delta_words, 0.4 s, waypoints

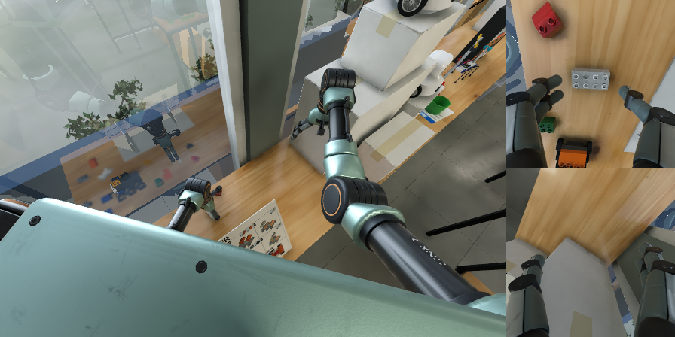R 221 594 457, 0 100 0, -97 0 24, 126, tips 0 -75 146, 12 74 147, -12 74 147. L -187 872 277, 0 100 0, 68 0 -74, 79, tips 0 49 145, 12 -47 147, -12 -47 146. Base. Camera 928, 0 87 49, 100 0 0

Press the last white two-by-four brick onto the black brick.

R right 1 L down 27 close 5t500495500i500504500m500504500 B500500500
